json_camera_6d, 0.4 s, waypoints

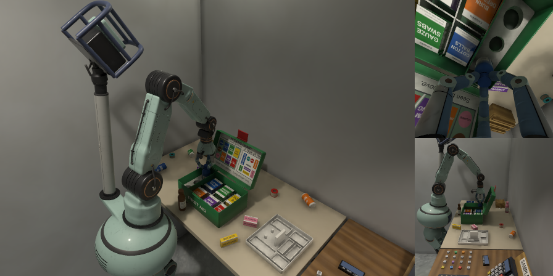R -6 142 1388, 0 86 51, -67 -38 64, 19, tips 0 -17 146, 16 10 146, -15 9 146. Base. Camera 962, -1 -86 -51
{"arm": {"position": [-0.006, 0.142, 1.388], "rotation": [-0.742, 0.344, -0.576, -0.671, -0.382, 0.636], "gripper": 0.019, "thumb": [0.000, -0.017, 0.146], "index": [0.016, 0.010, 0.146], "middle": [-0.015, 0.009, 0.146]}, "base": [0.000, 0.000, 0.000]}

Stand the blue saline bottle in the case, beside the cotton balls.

{"arm": {"position": [-0.006, 0.147, 1.391], "rotation": [-0.742, 0.346, -0.575, -0.670, -0.382, 0.636], "gripper": 0.017, "thumb": [0.000, -0.018, 0.146], "index": [0.017, 0.010, 0.146], "middle": [-0.015, 0.009, 0.146]}, "base": [0.000, 0.000, 0.000]}
